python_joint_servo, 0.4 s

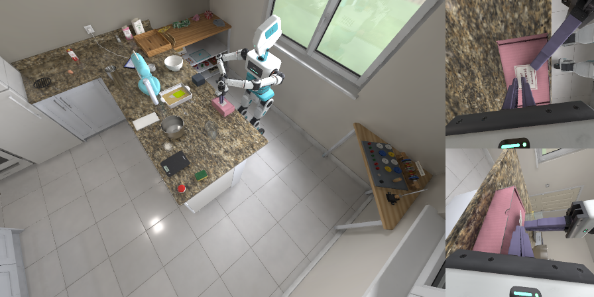R joints 54 55 -72 122 -155 23 152, 522 -36 94, 64 71 -29, 42 0 91, 0. L joints 102 -2 -98 45 104 -92 -43, 572 6 105, 0 0 -100, -100 -1 0, 10. Torso joints 373. Base. Camera 1342 978 1378, -31 -37 -88, -78 62 1
right.servo_j([0.938, 0.952, -1.257, 2.132, -2.704, 0.407, 2.648])
right.gripper.move(0.000)
left.servo_j([1.772, -0.032, -1.711, 0.793, 1.819, -1.610, -0.745])
left.gripper.move(0.010)
torso.move(0.373)
base.move(0.000, 0.000, 0.000)

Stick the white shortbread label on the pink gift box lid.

right.servo_j([0.941, 0.951, -1.260, 2.128, -2.700, 0.407, 2.648])
left.servo_j([1.731, -0.039, -1.716, 0.800, 1.794, -1.572, -0.734])
